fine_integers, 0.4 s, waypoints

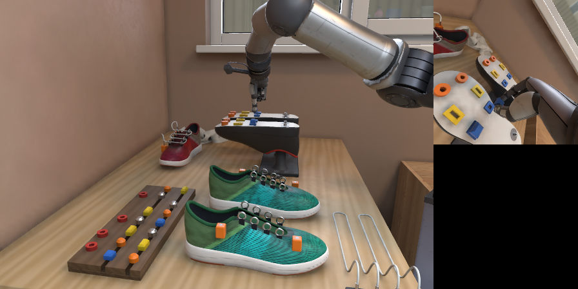R 17 -610 194, 0 0 -100, -82 -58 0, 4, tips 13 28 104, 14 52 105, 6 38 53, -8 36 47. Base. Camera 855 111 382, -66 -70 -27, -73 68 0
1731,-61021,19375,-27898,14396,-21,393,1335,2815,10435,1373,5184,10523,574,3752,5297,-842,3601,4654,0,0,0

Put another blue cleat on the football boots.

1890,-60949,18753,-27775,14605,-14,0,1470,3884,10122,1503,4151,10198,574,3759,5296,-840,3604,4646,-13,-6,-1
